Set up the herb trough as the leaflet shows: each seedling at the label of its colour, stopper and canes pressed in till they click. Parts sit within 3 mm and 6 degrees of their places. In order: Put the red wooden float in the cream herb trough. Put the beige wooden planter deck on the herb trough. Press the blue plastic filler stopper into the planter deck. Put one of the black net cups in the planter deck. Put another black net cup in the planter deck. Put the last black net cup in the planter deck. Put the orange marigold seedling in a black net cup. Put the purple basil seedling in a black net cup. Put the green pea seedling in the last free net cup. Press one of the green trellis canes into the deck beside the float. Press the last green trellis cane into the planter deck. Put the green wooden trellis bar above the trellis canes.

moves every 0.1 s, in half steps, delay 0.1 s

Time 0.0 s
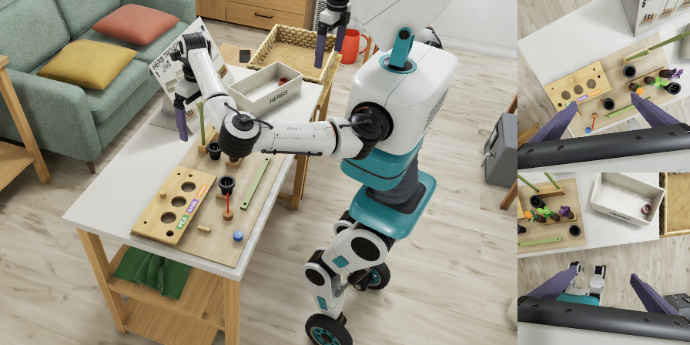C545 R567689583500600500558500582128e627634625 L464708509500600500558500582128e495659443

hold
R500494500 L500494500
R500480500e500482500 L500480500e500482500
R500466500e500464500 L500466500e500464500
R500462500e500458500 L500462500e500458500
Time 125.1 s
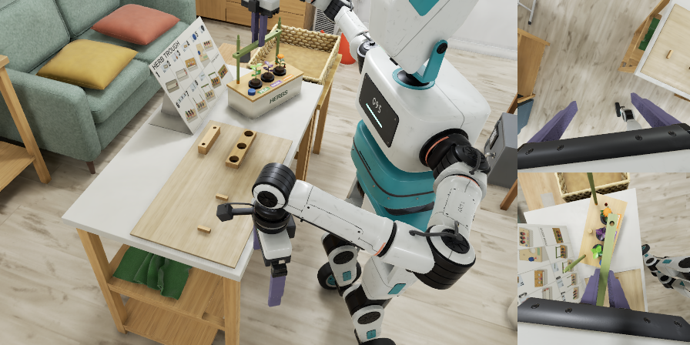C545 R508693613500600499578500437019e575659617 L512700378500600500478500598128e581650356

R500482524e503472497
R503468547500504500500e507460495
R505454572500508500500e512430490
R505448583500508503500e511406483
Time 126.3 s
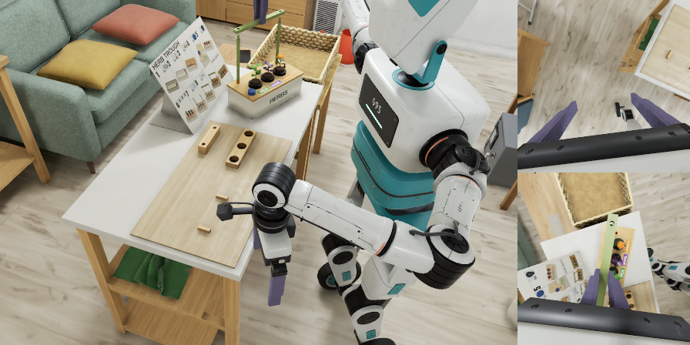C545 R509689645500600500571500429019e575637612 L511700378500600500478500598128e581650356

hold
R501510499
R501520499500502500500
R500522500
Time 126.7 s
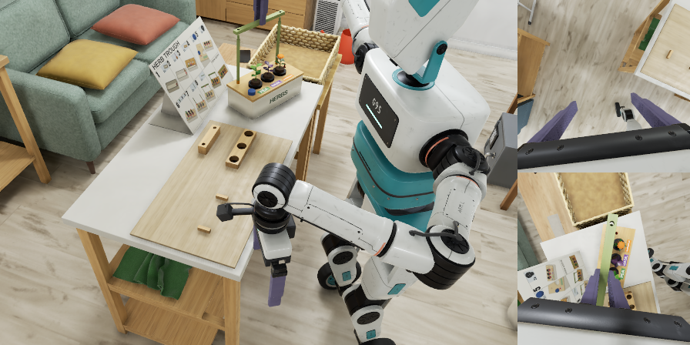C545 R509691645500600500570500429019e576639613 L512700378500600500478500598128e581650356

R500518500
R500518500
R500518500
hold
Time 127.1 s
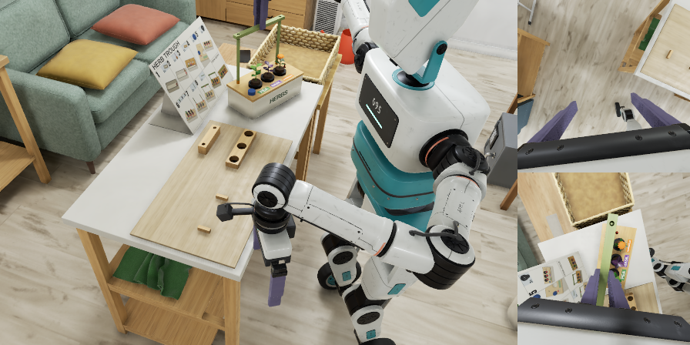C545 R509695645500600500570500429019e577641613 L512700378500600500478500598128e581650356

hold
hold
R500500500500500500521
hold
hold
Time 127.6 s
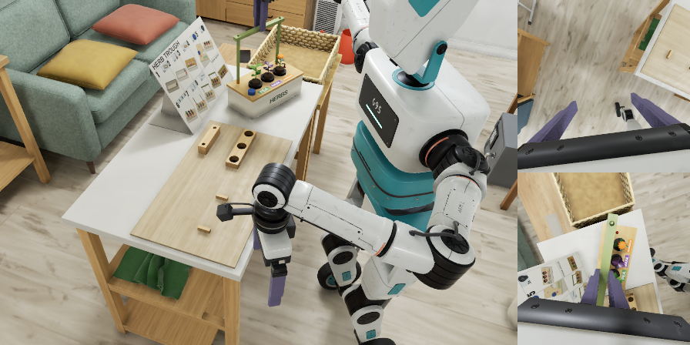C545 R509696645500600500570500429020e577641613 L512700378500600500478500598128e581650356

hold
hold
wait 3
R500472500
R503444497
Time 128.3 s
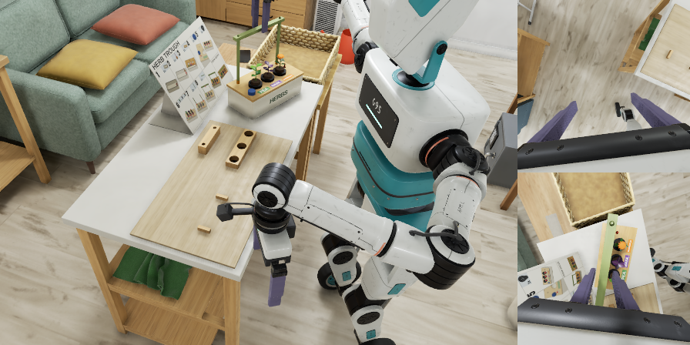C545 R509694645500600500570500429040e576640613 L511700378500600500478500598128e581650356

R518440481
R535452459e546464494
R553470440e575452490
R568488426e592460489
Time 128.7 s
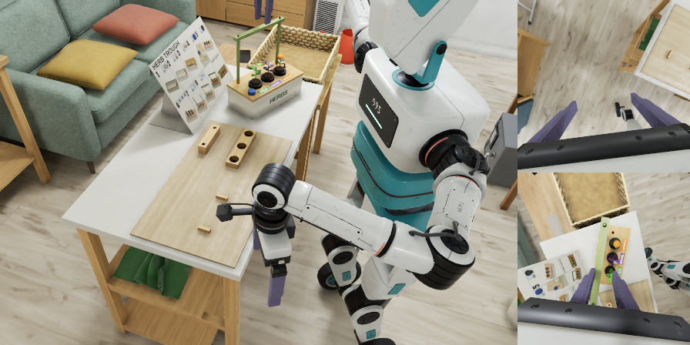C545 R514684639499600500570501429040e585632611 L511700378500600500478500598128e581650356

R573498420e594476489
R572500422
R561500431
R548498444
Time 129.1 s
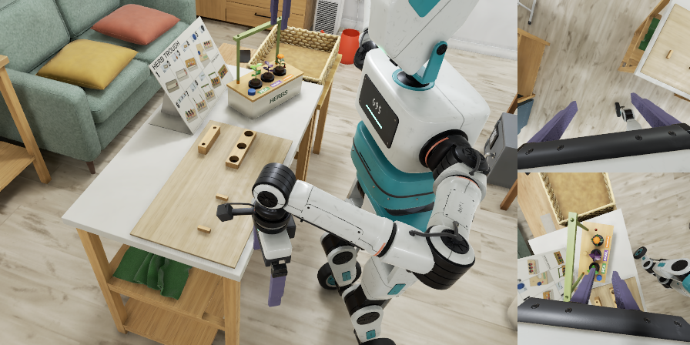C545 R529683622499600501570501429040e605627608 L512700378500600500478500598128e581650356

R527500468497500497500
hold
hold
hold
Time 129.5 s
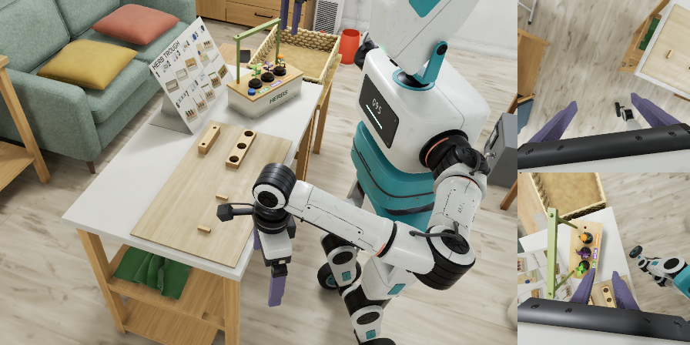C545 R534683617500600500570500429040e608627607 L511700378500600500478500598128e581650356

hold
hold
hold
hold
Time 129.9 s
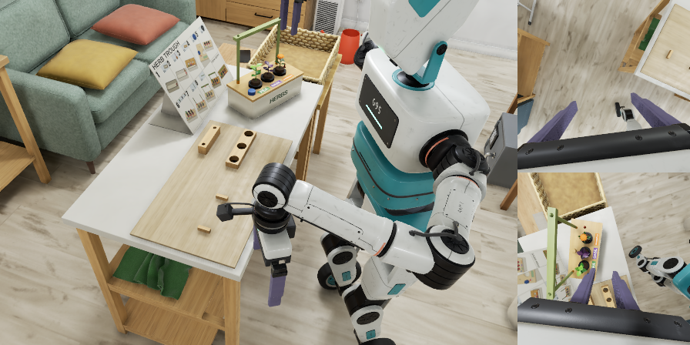C545 R534683617500600500570500429040e608627607 L512700378500600500478500598128e581650356

hold
hold
hold
hold
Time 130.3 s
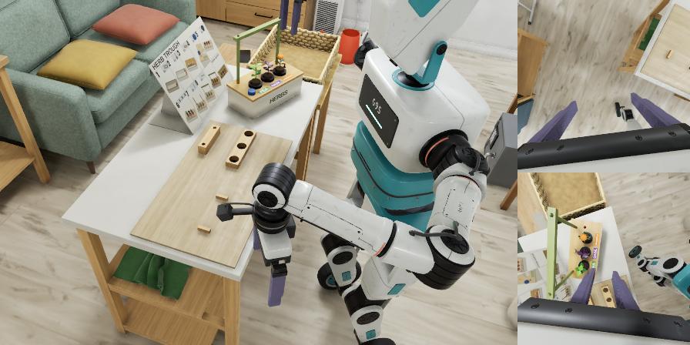C545 R534683617500600500570500429040e608627607 L512700378500600500478500598128e581650356

done
